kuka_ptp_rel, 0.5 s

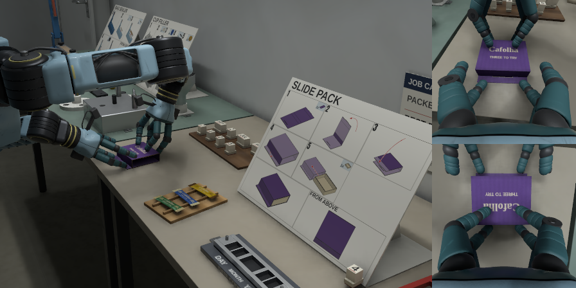R joints 96 39 -114 78 -57 84 146, 465 -194 811, -38 20 -90, 43 90 2, 38, tips 18 -28 129, 19 26 130, -19 28 132, -19 -28 131. L joints 29 2 -82 109 -22 -81 153, 379 -160 809, 77 -36 -52, -42 -91 2, 112, tips 19 66 131, 19 -66 131, -19 -39 132, -19 36 132. Torso joints 601. Base. Camera -555 -1027 1337, 80 48 -37, 51 -86 0

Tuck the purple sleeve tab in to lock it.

R: PTP_REL {A1 3.85, A2 1.51, A3 0.23, A4 3.55, A5 -2.46, A6 0.41, A7 0.53}
R: GRIP(39.6)
R: SET_thumb({thumb_x -0.1, thumb_y 0.6, thumb_z -1.7})
R: SET_index({index_x 0.0, index_y -7.7, index_z -1.4})
R: SET_middle({middle_x 0.0, middle_y 1.5, middle_z -0.9})
L: PTP_REL {A1 0.52, A2 -0.44, A3 1.10, A4 2.32, A5 1.36, A6 -2.37, A7 -2.18}
L: GRIP(104.7)
L: SET_thumb({thumb_x 0.0, thumb_y -6.2, thumb_z 0.2})
L: SET_index({index_x 0.0, index_y 5.9, index_z 0.1})
L: SET_middle({middle_x 0.0, middle_y -17.7, middle_z -0.3})
L: SET_ring({ring_x 0.0, ring_y 24.5, ring_z -3.5})
